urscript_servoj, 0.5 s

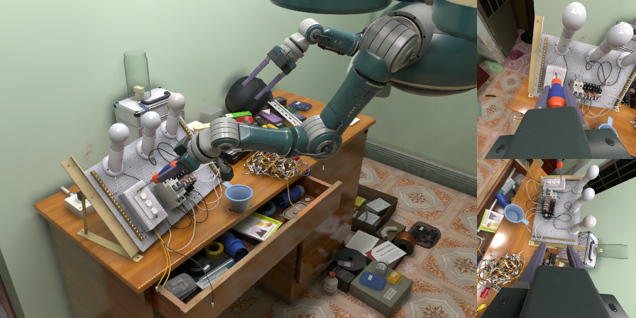R joints 53 8 -57 88 -137 64 128, 439 96 431, 43 57 -69, 75 19 63, 42. L joints 20 8 55 89 -157 74 149, 403 466 338, 74 13 -66, 36 -90 23, 25. Torso joints 684. Camera -317 1025 909, 56 -65 -51, -75 -66 0
servoj([0.9174, 0.1441, -0.9898, 1.5363, -2.3958, 1.1233, 2.2262]) # right
rq_move(120) # right
servoj([0.3560, 0.1356, 0.9669, 1.5539, -2.7420, 1.2834, 2.6007]) # left
rq_move(175) # left
set_torso([0.684])

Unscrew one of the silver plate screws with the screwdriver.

servoj([0.9176, 0.1435, -0.9899, 1.5352, -2.3959, 1.1226, 2.2259]) # right
servoj([0.1398, 0.3235, 0.6948, 1.5899, -2.5899, 1.1656, 1.9333]) # left
rq_move(255) # left
